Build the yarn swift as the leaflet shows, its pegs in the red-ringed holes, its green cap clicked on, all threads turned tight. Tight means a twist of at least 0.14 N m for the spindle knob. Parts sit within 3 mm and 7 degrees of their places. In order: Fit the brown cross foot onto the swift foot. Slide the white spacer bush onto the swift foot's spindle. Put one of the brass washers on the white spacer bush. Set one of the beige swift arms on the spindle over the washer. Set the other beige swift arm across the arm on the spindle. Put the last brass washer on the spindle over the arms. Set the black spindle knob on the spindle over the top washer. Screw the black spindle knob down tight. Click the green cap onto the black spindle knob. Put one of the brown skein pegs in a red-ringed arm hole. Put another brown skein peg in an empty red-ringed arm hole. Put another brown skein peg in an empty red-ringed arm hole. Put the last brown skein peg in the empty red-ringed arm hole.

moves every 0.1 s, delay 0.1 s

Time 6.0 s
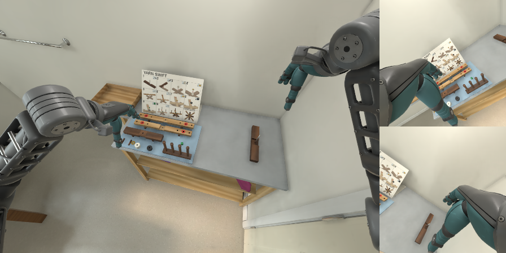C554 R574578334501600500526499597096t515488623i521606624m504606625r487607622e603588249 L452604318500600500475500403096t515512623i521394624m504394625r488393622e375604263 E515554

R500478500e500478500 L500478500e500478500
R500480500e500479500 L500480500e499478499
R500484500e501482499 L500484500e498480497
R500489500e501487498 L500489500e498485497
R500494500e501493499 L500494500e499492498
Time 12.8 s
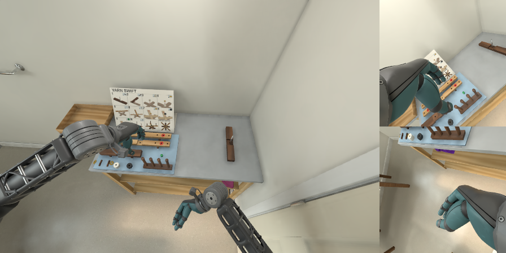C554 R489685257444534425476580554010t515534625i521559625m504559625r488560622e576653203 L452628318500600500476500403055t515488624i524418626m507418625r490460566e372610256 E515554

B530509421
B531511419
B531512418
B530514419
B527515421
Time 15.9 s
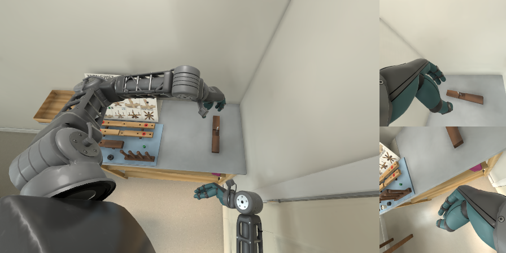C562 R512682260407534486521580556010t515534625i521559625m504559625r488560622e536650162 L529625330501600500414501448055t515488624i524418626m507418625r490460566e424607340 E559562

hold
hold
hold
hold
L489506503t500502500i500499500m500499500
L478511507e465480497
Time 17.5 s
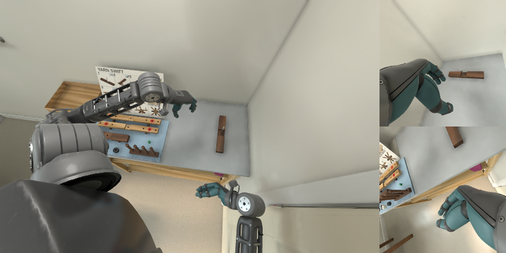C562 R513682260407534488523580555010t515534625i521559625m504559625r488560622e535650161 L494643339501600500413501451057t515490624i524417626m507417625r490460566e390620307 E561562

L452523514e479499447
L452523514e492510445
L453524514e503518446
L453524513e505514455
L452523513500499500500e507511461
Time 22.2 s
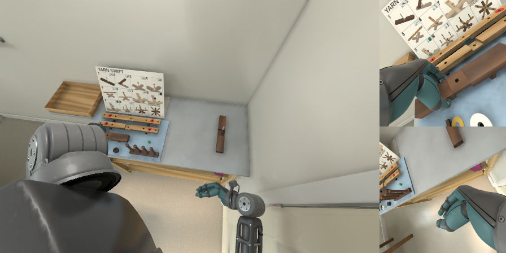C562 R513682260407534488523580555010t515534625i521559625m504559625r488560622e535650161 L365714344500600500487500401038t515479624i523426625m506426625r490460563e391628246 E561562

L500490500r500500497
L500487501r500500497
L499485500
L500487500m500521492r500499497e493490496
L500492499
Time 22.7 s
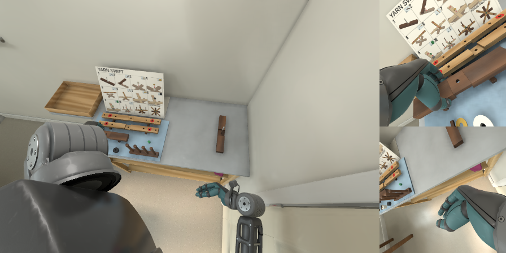C562 R513682260407534488523580555010t515534625i521559625m504559625r488560622e535650161 L365708344500600500487500401038t515479624i523427626m506427625r490460558e389625244 E561562

L500497500
Lr500499499
hold
L502499500
L512497501r500499499e494491497
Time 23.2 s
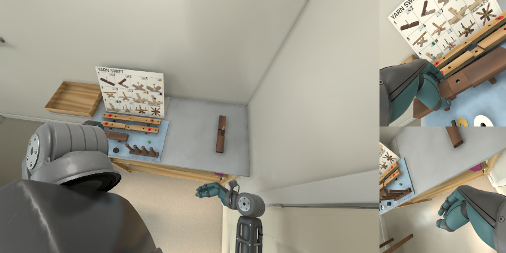C562 R513682260407534488523580555010t515534625i521559625m504559625r488560622e535650161 L365707344500600500487500401038t515479624i523427626m506427625r490458556e389624243 E561562

L526496501500500499500e491487495
L540494502e491485493
L551493503500501499500e493488494
L555491503e494489497
L556491503500501498500e499497498
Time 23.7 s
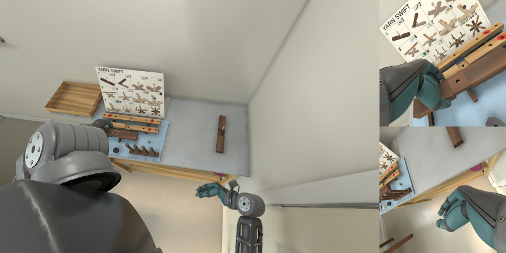C562 R513682260407534488523580555010t515534625i521559625m504559625r488560622e535650161 L386704345500600500486500401038t515479624i523427626m506427625r490457556e385618240 E561562

L556491503e502502500
L557492502e503505502
L556491503499500499500e503507505
L556492503499501498500e508513506
L556492503e509516507
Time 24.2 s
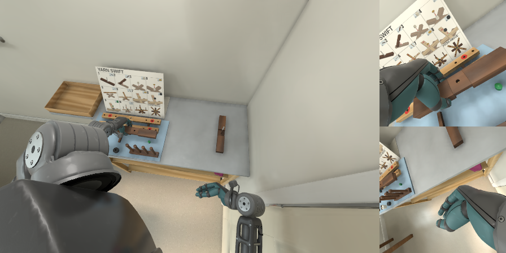C562 R513682260407534488523580555010t515534625i521559625m504559625r488560622e535650161 L413700347501600499485499401038t515479624i523427626m506427625r490457556e386620241 E561562

L556492503e510517509
L556491504e516522509
L556491504500501499500
L556492503e519523514
L555492502499501499500e507515526
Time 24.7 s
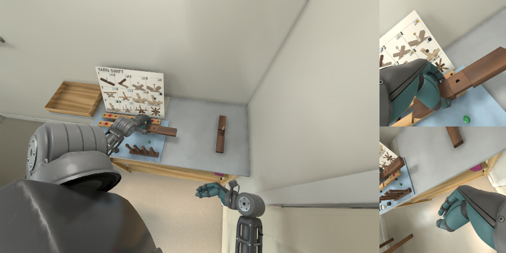C562 R513682260407534488523580555010t515534625i521559625m504559625r488560622e535650161 L443696348503600499484499401038t515479624i523427626m506427625r490457556e394631245 E561562

L555492503e498510537
L555494503e497509545
L556495502500501499500e503510548
L556495503e516516540
L555496503e531521529
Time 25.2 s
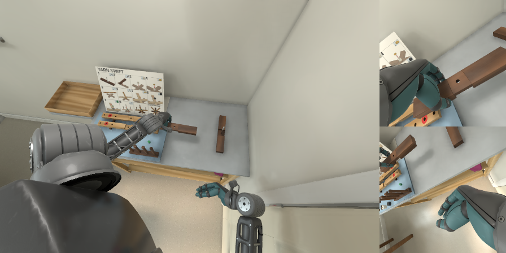C562 R513682260407534488523580555010t515534625i521559625m504559625r488560622e535650161 L473693350503600498483499401038t515479624i523427626m506427625r490457556e397638264 E561562

L556497503499501499500e539523522
L556497503e542521521
L556497503500501499500e544519520
L556496503e545516518
L556497502e543510523
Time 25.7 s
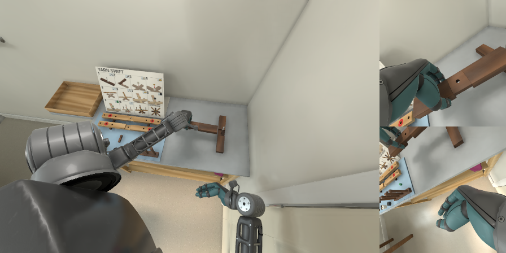C562 R513682260407534488523580555010t515534625i521559625m504559625r488560622e535650161 L505691351504600498482498402038t515479624i523427626m506427625r490457556e422651279 E561562

L556497503500500499500e543506524
L555497504500501498500
L555497503
L552499502e543499518
L541503502e530495522
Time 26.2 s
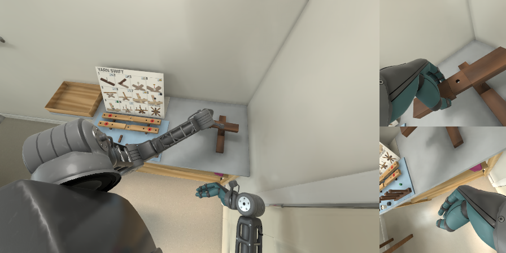C562 R513682260407534488523580555010t515534625i521559625m504559625r488560622e535650161 L532691353506600497481498402038t515479624i523427626m506427625r490457556e441653287 E561562

L527505503e520495516
L513504501
L505502499
hold
hold
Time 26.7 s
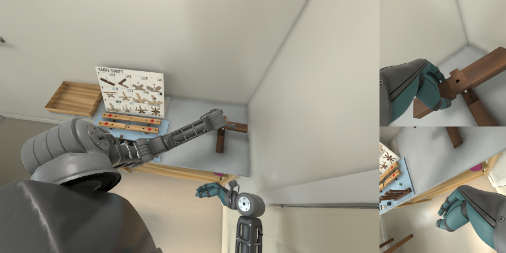C562 R513682260407534488523580555010t515534625i521559625m504559625r488560622e535650161 L542692353506600497481498402038t515479624i523427626m506427625r490457556e451651293 E561562

hold
hold
L501507499500499500500
L502514497500498499500
L502513497
L500508499
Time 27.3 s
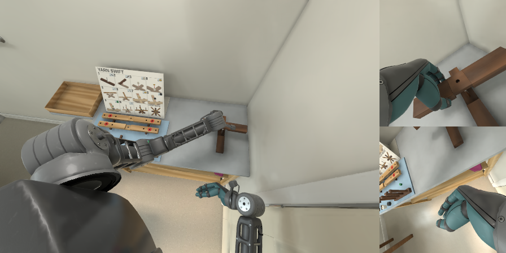C562 R513682260407534488523580555010t515534625i521559625m504559625r488560622e535650161 L543696352507600497483498401038t515479624i523427626m506427625r490457556e451652292 E561562

L500505501
L500505500
hold
hold
hold
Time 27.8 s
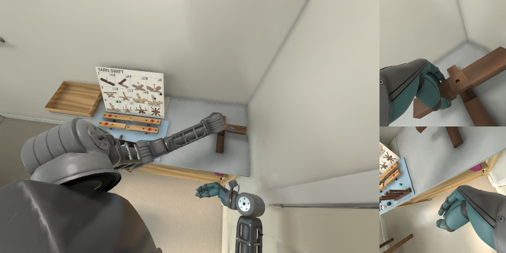C562 R513682260407534488523580555010t515534625i521559625m504559625r488560622e535650161 L543699352507600497483498401038t515479624i523427626m506427625r490457556e451652291 E561562

L500510500499500502500
L501521500498500503500
L501525500498500503500e505498507
L501524500499500503500e504497510
L500525500499500503500e505497510
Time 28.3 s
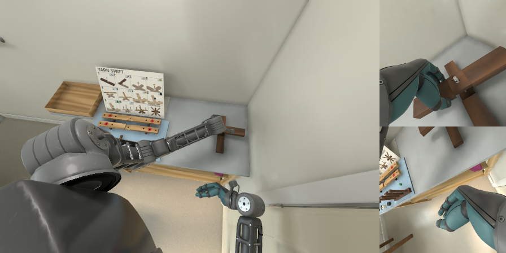C562 R513682260407534488523580555010t515534625i521559625m504559625r488560622e535650161 L543707352503600495483496402038t515479624i523427625m506427625r490457556e454651294 E561562

L499529498498499503500e507498506
L498527497498500503500
L500516498t507460483i498518494m500518494
L500506500t504467486i498518495m499513497
L500504501
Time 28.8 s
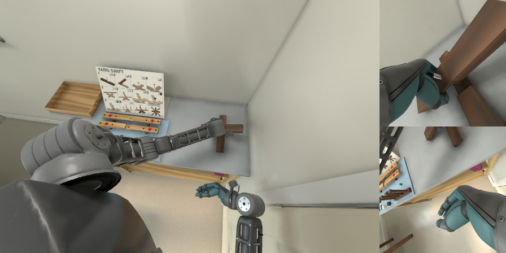C562 R513682260407534488522580555010t515534625i521559625m504559625r488560622e535650161 L543715352499600494484493402016t515468622i523438623m506438621r491457556e456650296 E561562

L499504501500500499500i498514496m499512496
L499506500
L499509499501500497500t503466485
L499512497501500496500
L497514495501500496500
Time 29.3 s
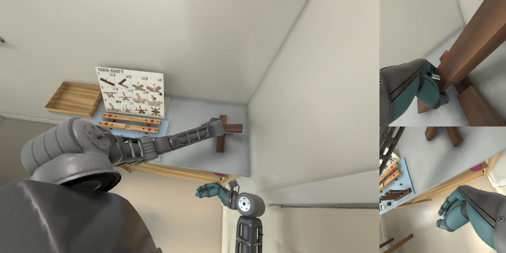C562 R513682260407534488523580555010t515534625i521559625m504559625r488560622e535650161 L543716353501600496483496402014t514469623i523440623m507440622r491457556e455650295 E561562

L497515494500499496500t505466484
L497511496500499496500t505467485i498515494m499512494
L497508496
hold
hold
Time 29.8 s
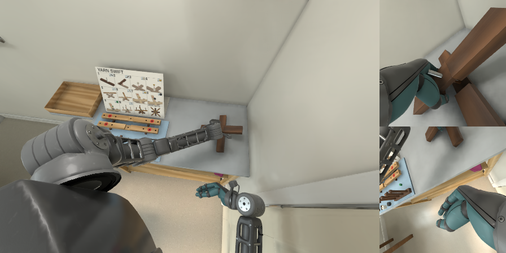C562 R513682260407534488523580555010t515534625i521559625m504559625r488560622e535650161 L543718353503600499483499401015t515468622i523438623m507440623r490458555e454651294 E561562

L499503498499500500500
L501500500500500504500
L503498500501499506500
L504496500502499508500
L505495501502500509500t503470487i498516495
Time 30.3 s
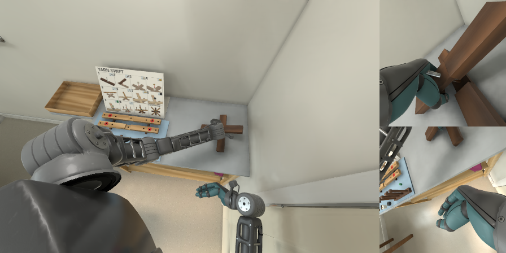C562 R513682260407534488523580555010t515534625i521559625m504559625r488560622e535650161 L544718353494600500483499401013t516467622i523438623m507439623r491457555e460650295 E561562

L505497500502500511500e519493509
L505497500503500512500e521490513
L505497501503500512500e523490510
L504498500502500511500
L503498499502500509500
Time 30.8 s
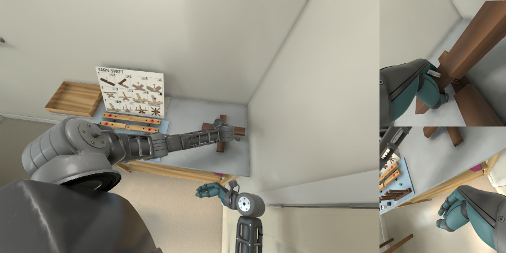C562 R513682260407534488523580555010t515534625i521559625m504559625r488560622e535650161 L545717353473596504483500401013t515467622i523438623m507439623r491457555e470645299 E561562

L503499499501500507500
L502499500501500505500
hold
hold
L500500500
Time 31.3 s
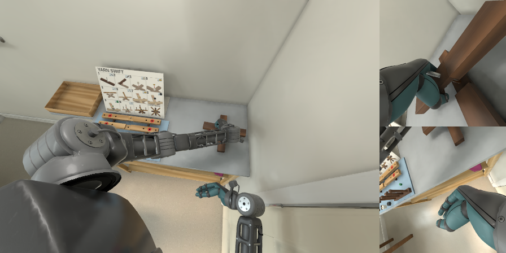C562 R513682260407534488523580555010t515534625i521559625m504559625r488560622e535650161 L546716353464593506483500401013t515467622i523438623m507439623r491457555e475644299 E561562

hold
Lt501477491i498512496m499510495
L500500500499500496500t500492498i499504499m499504499
L499501500498500492500t500501500i500499500m500499500
L497501500498499489500t500503500i500497500m500497500
L498501500498499488500
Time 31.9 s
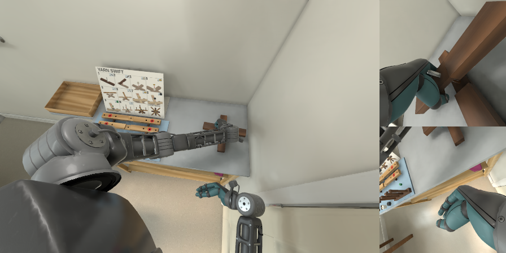C562 R513682260407534488523580555010t515534625i521559625m504559625r488560622e535650161 L546716353469595505483500401017t515469622i523436624m507438623r490457555e472645299 E561562

L498502499498500488500
L498502500498500488500
L498504500498500489500i500501500
L498506500498500490500m500502499
L498507499498500491500t500498499r501500500
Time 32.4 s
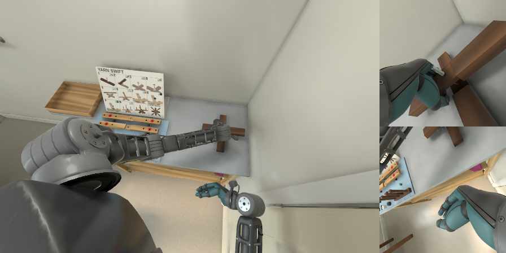C562 R513682260407534488523580555010t515534625i521559625m504559625r488560622e535650161 L546718353491600501484500401023t515472622i523434624m507435623r490457555e460649298 E561562

L498506499499500493500
L499504499499500496500
Lt500505503i501496502m499497502r499502510
L500501500t500501502i500498501m499499501
L500501500500500500500t500496500i500501500m499502500r499501505
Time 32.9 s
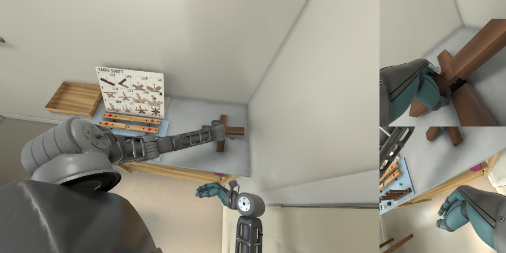C562 R513682260407534488523580555010t515534625i521559625m504559625r488560622e535650161 L545720353500600500484500401027t516474623i523431625m507434624r491459561e458649297 E561562

Lt500496500i500501500m499501500r500499497
L500499500t500499500r500500497
hold
Lr500500501
L500498500t500500499i500499500m501499500r500500502
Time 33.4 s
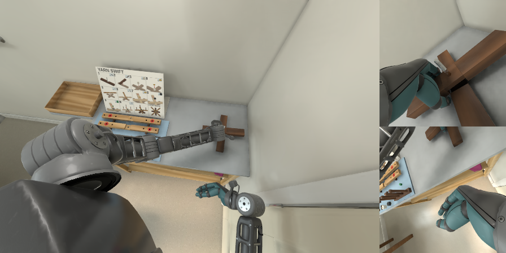C562 R513682260407534488523580555010t515534625i521559625m504559625r488560622e535650161 L545720353500600500484500401029t516475624i524430625m506433625r490459561e458649297 E561562

L500493500t500502500i500497500m501497500
L499489500t500505500i500495500m501495500
L498487501t500514500i500487499m500485499r500500502
L498489500t500514500i500487499m499484499r500500503
L499493500t499513500i500493500r500500503
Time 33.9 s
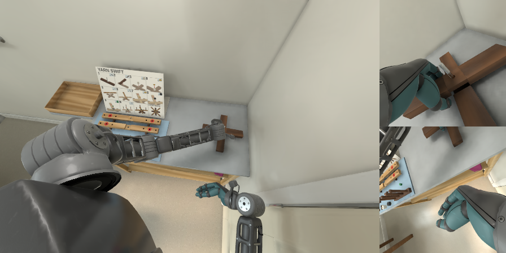C562 R513682260407534488523580555010t515534625i521559625m504559625r488560622e535650161 L545716353500600500484500401043t516482624i524423625m507425625r490459563e456649297 E561562

Lt499503500i500500501m500498500
Lt500498500i500503500m500503500
Lm500503501
Li500501500
L499499500t500494500i500505500m500505500
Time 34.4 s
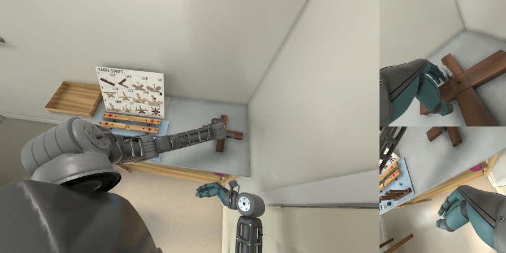C562 R513682260407534488523580555010t515534625i521559625m504559625r488560622e535650161 L545715353500600500484500401057t515490624i524418625m506417625r490459566e455649298 E561562

L492493500501501500500m500505500
L482487500501502500500i500505500m500505500
L465489500500503500500t500497500i500501500m500501500
L452494499499505500500t501488499i499506500m500506499r500500498e446497505
L444497499499506500500t500497500i500502500m500503500r500501500
